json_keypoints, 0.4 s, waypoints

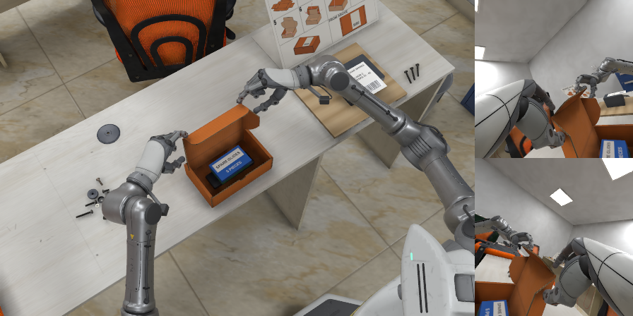R 719 -52 201, 10 74 -66, 42 57 71, 31, tips 13 19 134, 16 84 135, 7 47 80, -11 43 71. L 698 169 201, 24 -71 -66, -53 48 -70, 31, tips 13 -18 134, 17 -83 135, 7 -47 80, -11 -44 71. Base. Camera 95 367 1302, 40 -24 -88, -53 -85 -1
{"right": {"points": [706.9, -141.2, 279.7, 708.8, -66.3, 182.6, 729.9, -37.5, 218.4], "thumb": [13.3, 18.6, 134.3], "index": [16.2, 83.7, 135.3], "middle": [7.0, 46.9, 80.2], "ring": [-10.6, 43.5, 70.9]}, "left": {"points": [668.9, 254.3, 280.8, 684.9, 181.4, 183.5, 711.7, 157.1, 219.4], "thumb": [13.2, -17.9, 134.3], "index": [16.5, -83.5, 135.2], "middle": [6.9, -46.7, 80.3], "ring": [-10.7, -43.6, 71.3]}, "base": [0.0, 0.0, 0.000]}

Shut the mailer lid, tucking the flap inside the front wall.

{"right": {"points": [703.8, -127.8, 273.5, 707.2, -52.9, 176.5, 728.9, -24.7, 212.1], "thumb": [13.7, 18.2, 134.3], "index": [16.2, 83.5, 135.3], "ring": [-10.6, 43.1, 71.1]}, "left": {"points": [674.6, 242.5, 276.5, 689.0, 169.9, 178.7, 716.1, 145.1, 214.5], "thumb": [13.3, -18.5, 133.5], "index": [16.5, -83.6, 135.2], "middle": [6.9, -46.9, 79.7], "ring": [-10.7, -43.6, 70.6]}}
